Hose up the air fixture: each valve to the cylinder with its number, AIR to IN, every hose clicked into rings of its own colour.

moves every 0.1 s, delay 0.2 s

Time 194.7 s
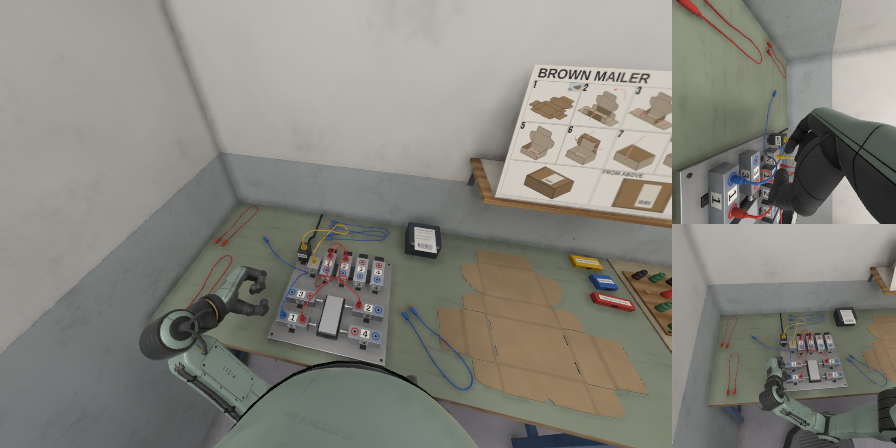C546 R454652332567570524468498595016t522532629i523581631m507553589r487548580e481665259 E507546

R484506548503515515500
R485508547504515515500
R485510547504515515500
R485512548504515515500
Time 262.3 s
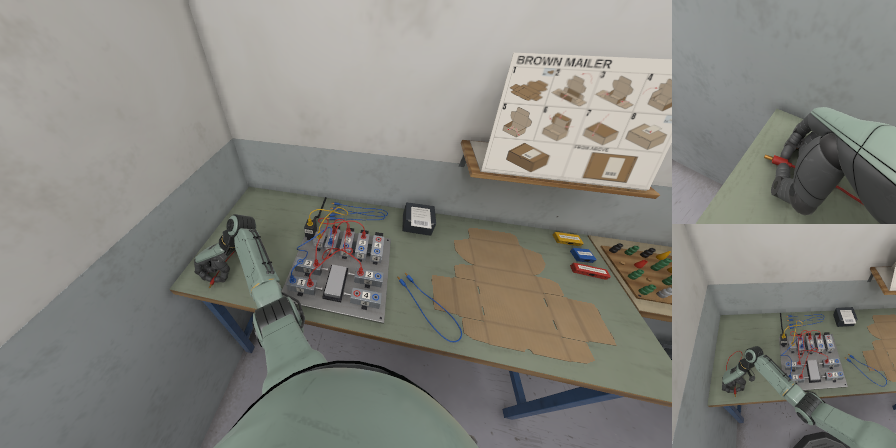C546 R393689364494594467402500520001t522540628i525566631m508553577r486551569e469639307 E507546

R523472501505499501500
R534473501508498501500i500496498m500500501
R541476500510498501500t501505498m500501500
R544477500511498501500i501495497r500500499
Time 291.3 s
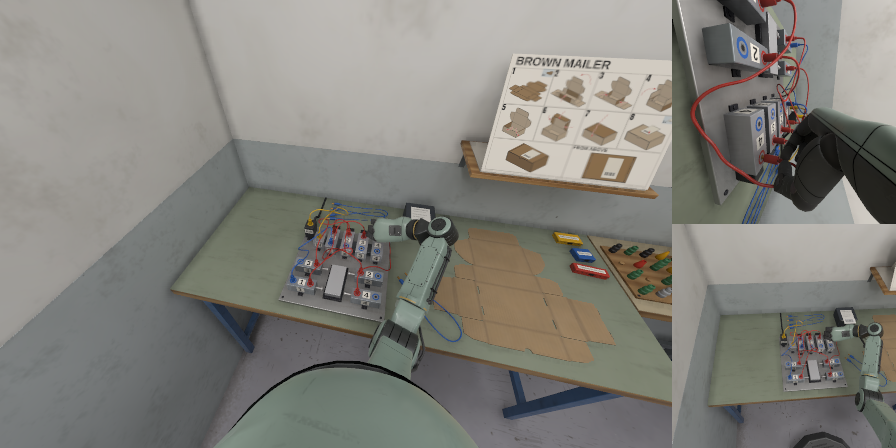C546 R542666405489565575401495490000t521545628i525564631m508553587r486549578e536648298 E507546

Rt502506498i501493498r500500498
hold
Rt502507497i501492497m500500499
hold
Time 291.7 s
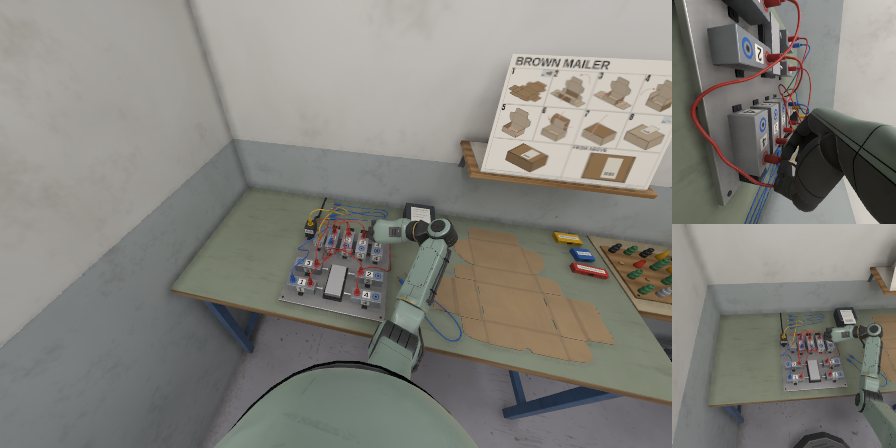C545 R542667405489565576401496490000t521545628i525564629m508553585r486549576e536648298 E507546

R500514502t502508497m500500499
R500508501t502503499i501497499m500500501r500500501
R500501501500500500500t501495502i499507501m500500503r500500503
R500500501501500500500t501489501i498514501r500499505
R500499501t501488502i498515501m500500503
R500497500t501492500i499509500m500500503
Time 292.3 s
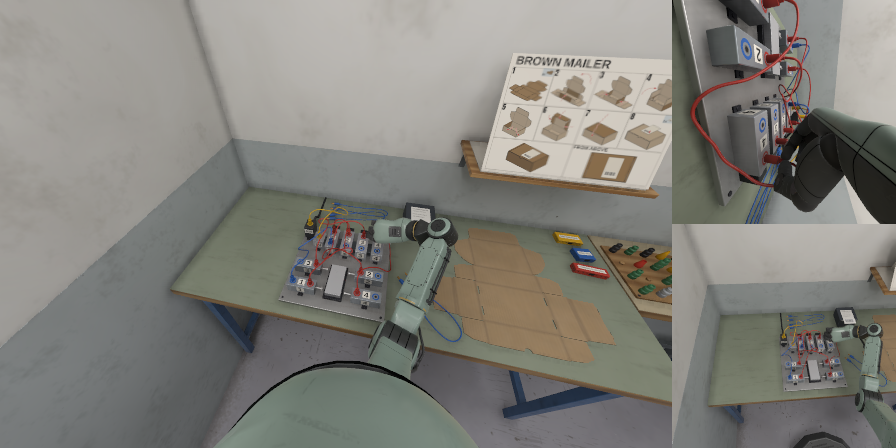C546 R542667404490565575401496490000t521545628i525565629m508553585r486549576e535648297 E507546

R500494498t500497500i499503500
R501490493
R502485486i500499500
R503478477
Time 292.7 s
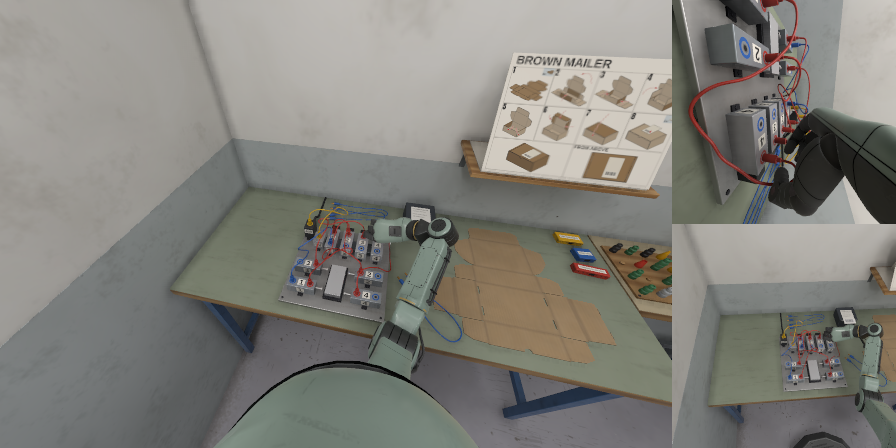C546 R542666404490565576401496490014t523533629i523580630m508553589r486548580e535648296 E507546

R503471473
R502461480499501501500t500501500
R498455491498502502500
R489456505494508504500
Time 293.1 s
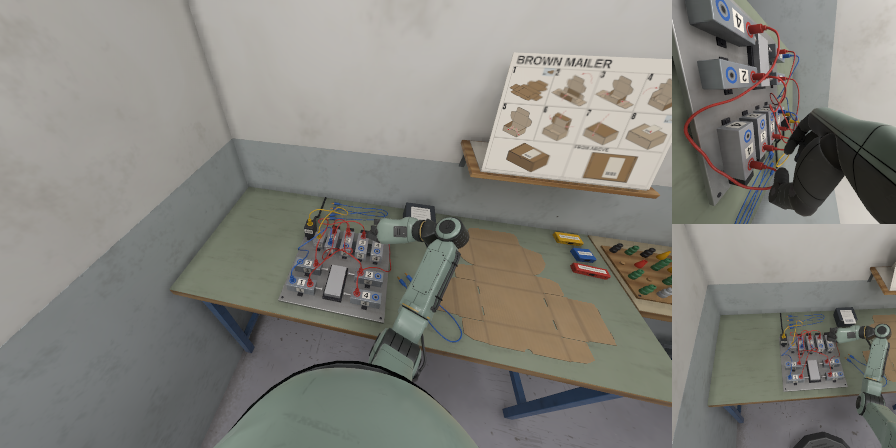C546 R543658396490565576401496490014t522533629i523579630m508553589r486548580e536651292 E507546

R480459514490514506500
R475461517488517507500
R475461518488518508500
R475461518489519509500
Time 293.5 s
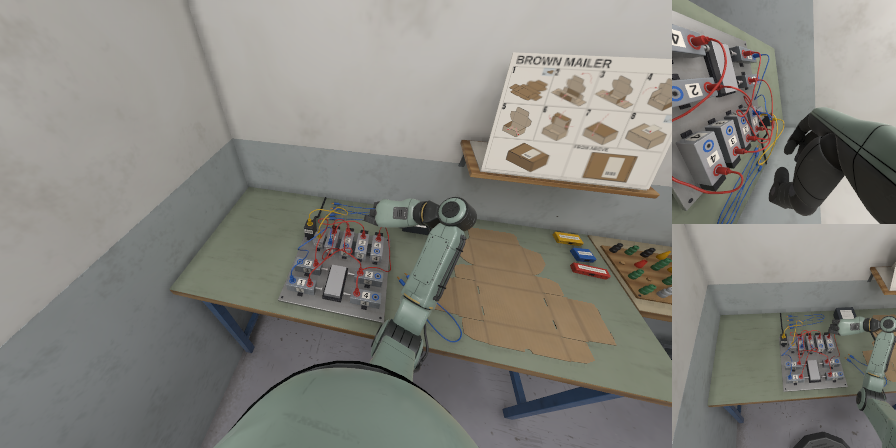C546 R539637395495571571401490504013t522534629i523579630m508553589r486548580e536647298 E507546

R475461518489519510500
R474460517489520510500
R473460517489520509500
R473460516489520509500
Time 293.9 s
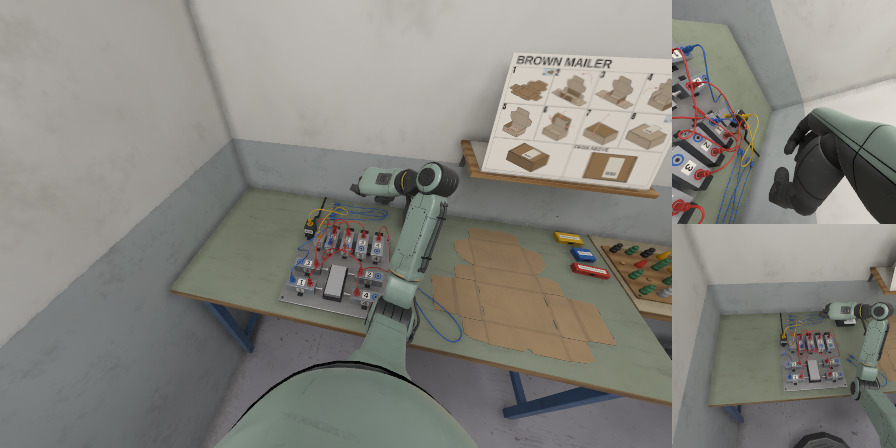C546 R528620403504583556408481534013t522534629i523579630m508553589r486548580e533639310 E507546

R474461515490520509500
R478466513492518508500
R482472511493516507500
R486479508495512506500
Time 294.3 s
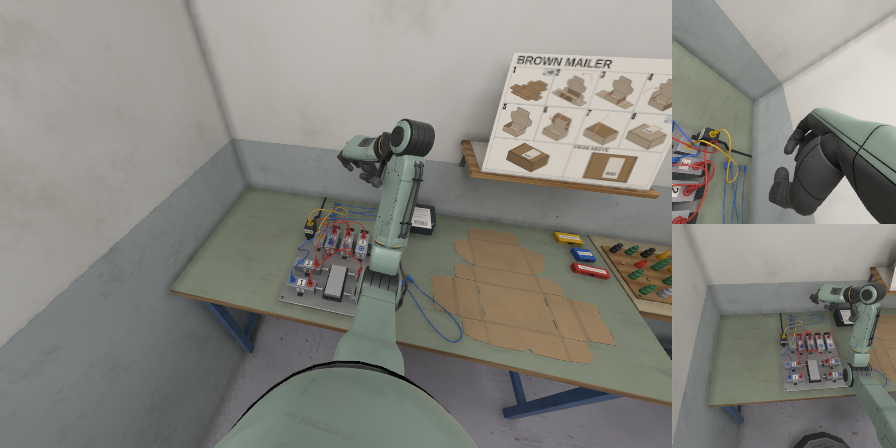C546 R516603409506592539427478564013t522534629i523579630m508553589r486548580e526626324 E507546

R490485505497508504500
R495493503
R499498501500501500500
hold
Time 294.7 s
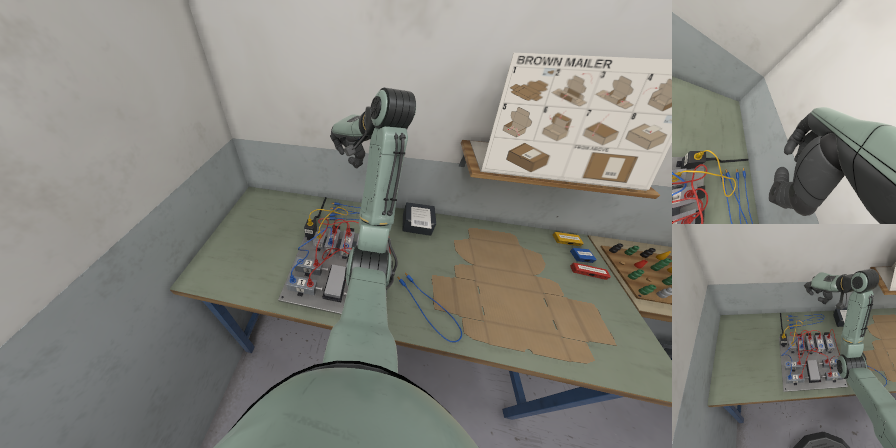C546 R510593412505595529442478579013t522534629i523579630m508553589r486548580e521618331 E507546

hold
B501500500
B508500500
B521500500
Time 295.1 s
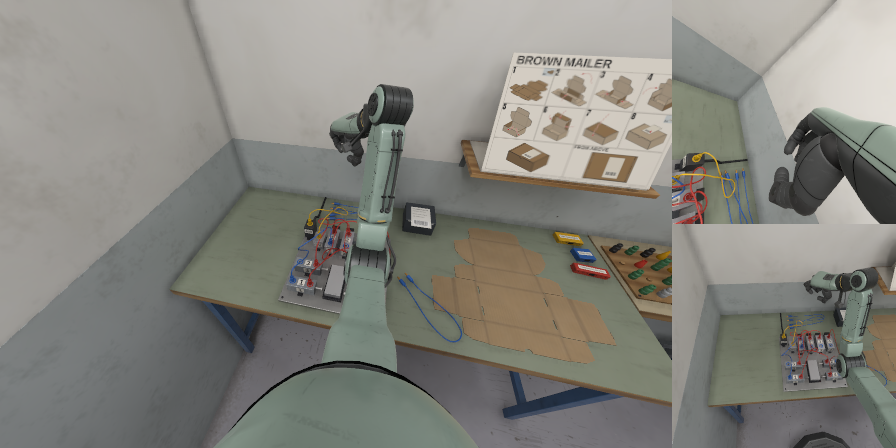C546 R509593413505595529443478579013t522534629i523579630m508553589r486548580e520617331 E507546

B534500500
B543500500
B547500500
B545500500
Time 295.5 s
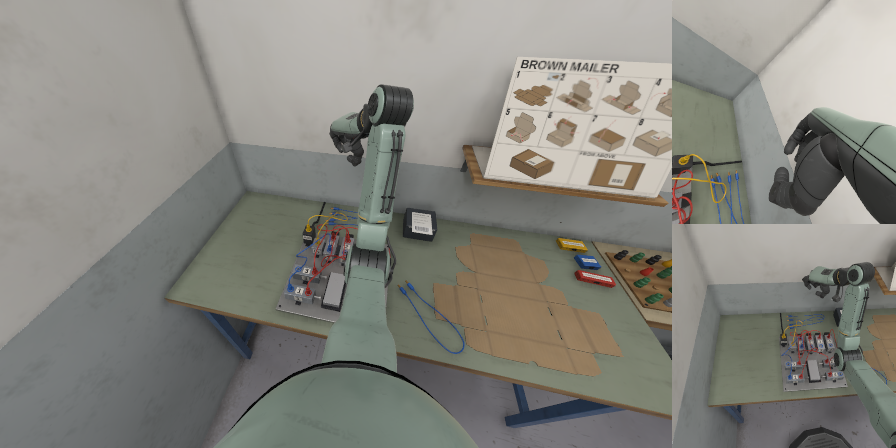C546 R509592413505595530443478579013t522534629i523579630m508553589r486548580e520617330 E507546

B537500500
B524500500
B510500500
hold
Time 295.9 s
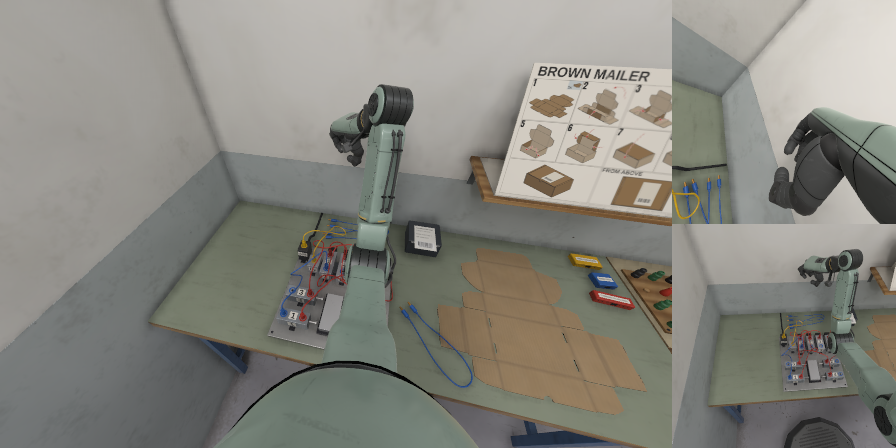C546 R509593412505596529443479579013t522534629i523579630m508553589r486548580e520617330 E507546

hold
hold
hold
hold
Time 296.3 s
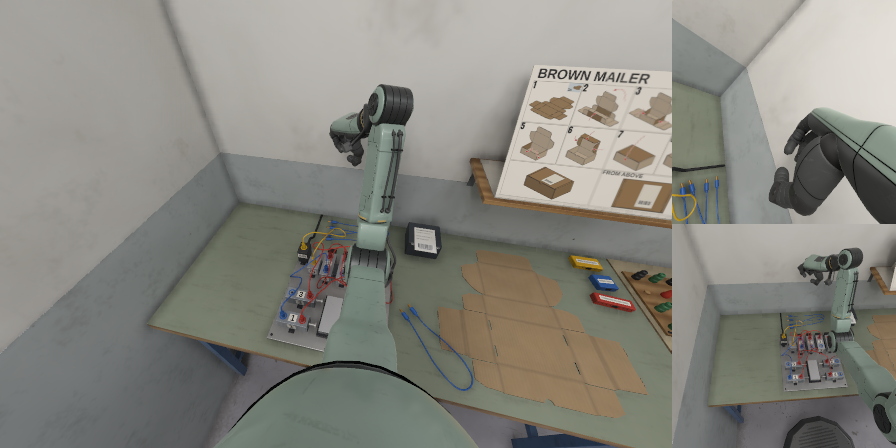C546 R509592413505595530443478579013t522534629i523579630m508553589r486548580e520617332 E507546

hold
hold
R498508500498502501500
R496520504496504502500
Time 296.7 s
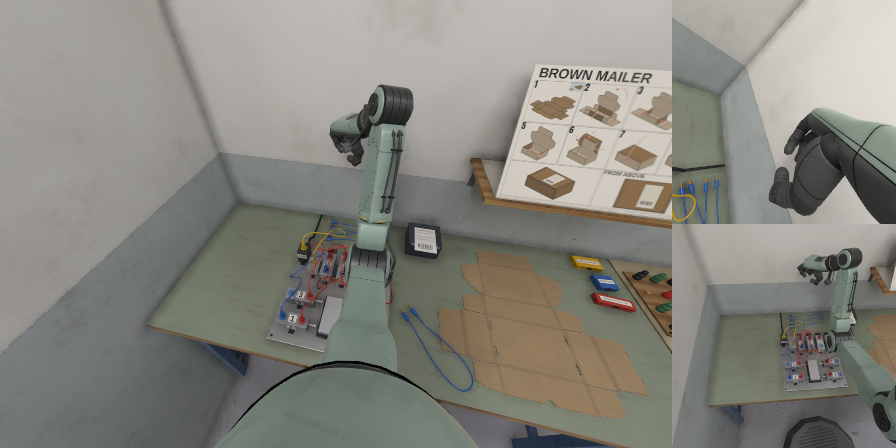C546 R509593413505595529443478579013t522534629i523579630m508553589r486548580e520617331 E507546

R493531506494506502500
R491537506493508503500
R491542505492509503500
R490545505492509503500
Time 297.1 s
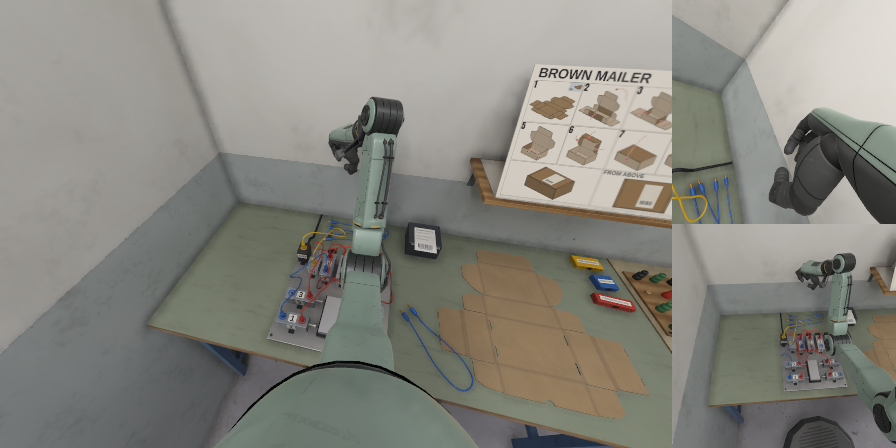C546 R507603414504597522450483585013t522534629i523579630m508553589r486548580e518621329 E507546

R490547505492509503500
R490547505492510503500
R490547504493510503500
R490547502494510503500
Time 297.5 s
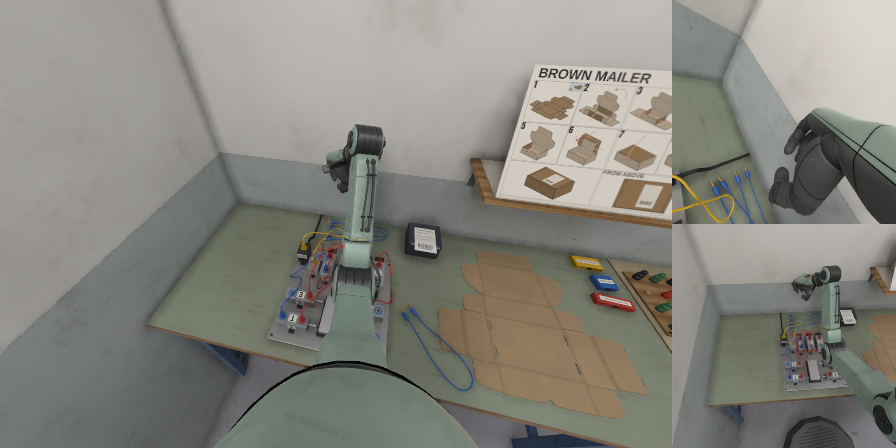C546 R503623416501600509463492593013t522534629i523579630m508553589r486548580e513628325 E507546

R490547499496509503500
R491546498498509503500
R493541497499508503500
R493534496499507502500
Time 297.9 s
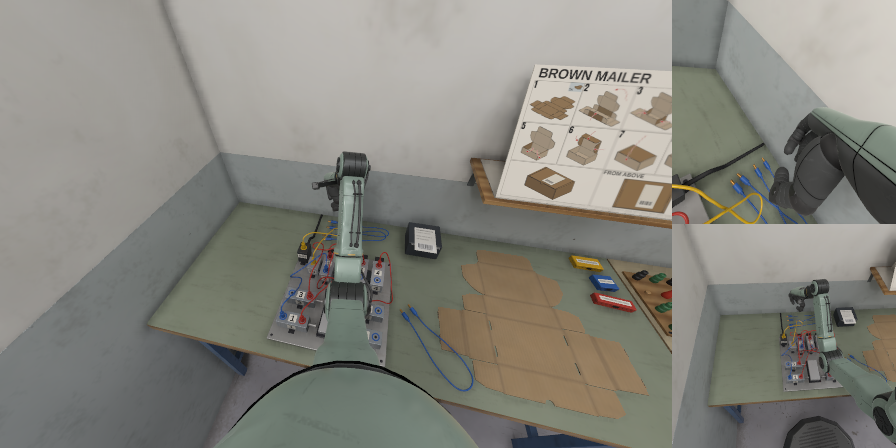C546 R498645416497600500478499597013t522534629i523579630m508553589r486548580e508636319 E507546

R495526496500505501500
R497518497500503501500
R498509498500502501500
hold
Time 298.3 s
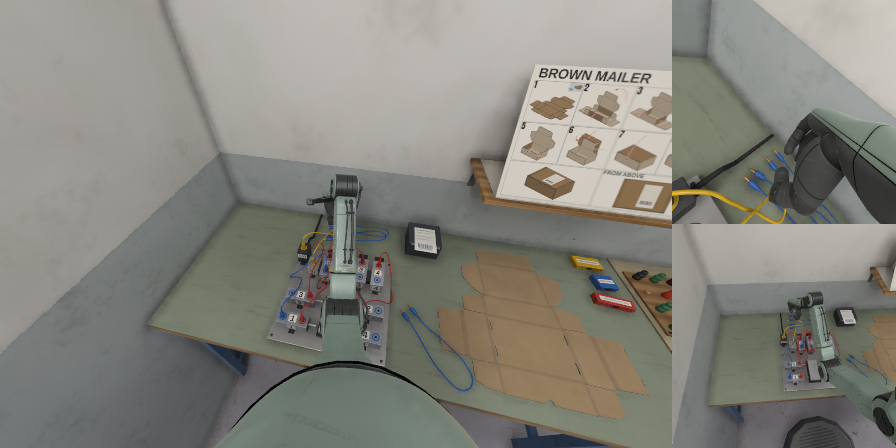C546 R495659414494600499487500599013t522534629i523579630m508553589r486548580e506644311 E507546

hold
hold
R498502506497500501500
R495505513494499503500
R491511518492498505500
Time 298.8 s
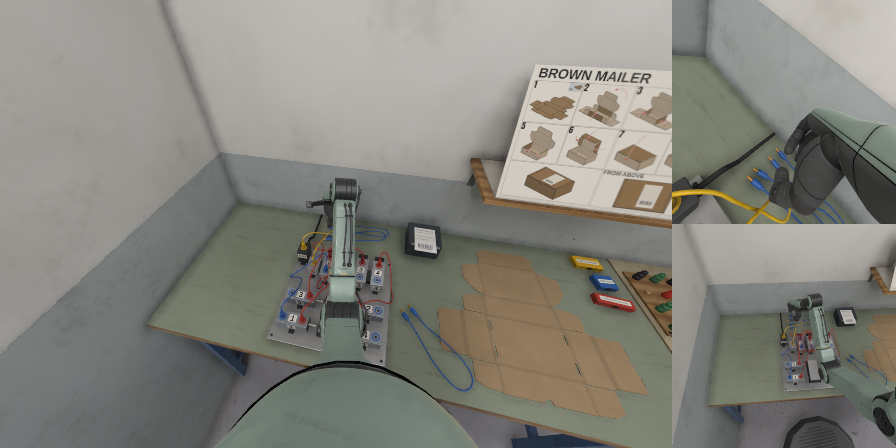C546 R495660414493600499488500599013t522534629i523579630m508553589r486548580e505645310 E507546

R488519519492499507500
R484528514495501510500
R483534506499502512500
R485534496504503511500
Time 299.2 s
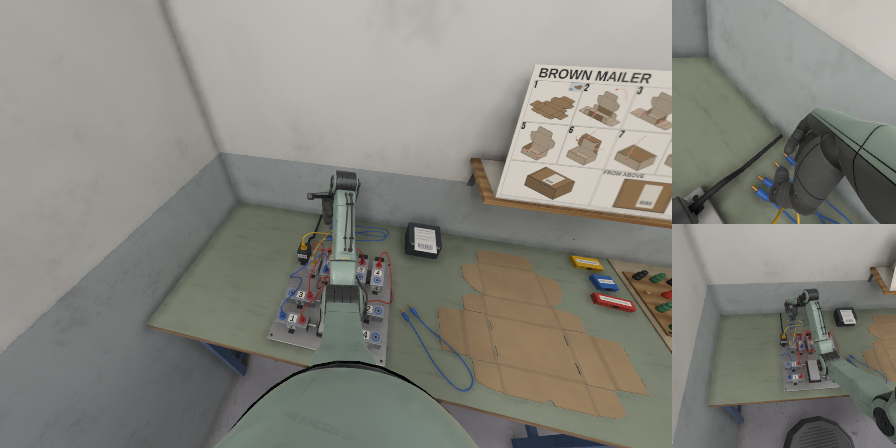C546 R491665421486598488486511598013t522534629i523579630m508553589r486548580e506637318 E507546

R489529490507503509500
R492521489507503506500
R495515491506503504500
R498514495
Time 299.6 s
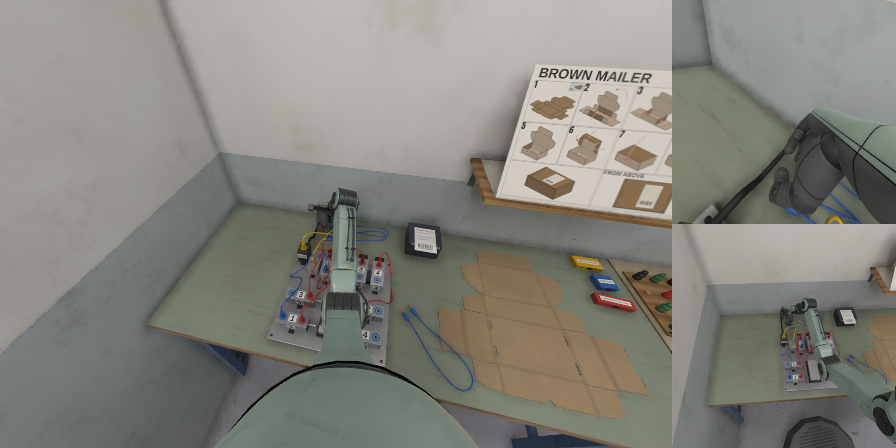C546 R484679420470595491488506599013t522534629i523579630m508553589r486548580e506643312 E507546

R501515499501500501500
R503512501
R504509500
R505507499
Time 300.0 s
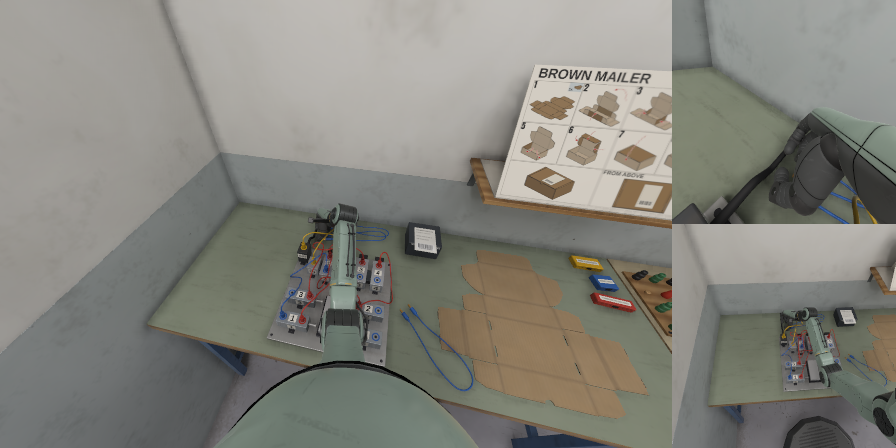C546 R482686418467594497490500600013t522534629i523579630m508553589r486548580e506648306 E507546

R506507499i499502502
R507505499499500500500
R510501497
R512500496t500499500
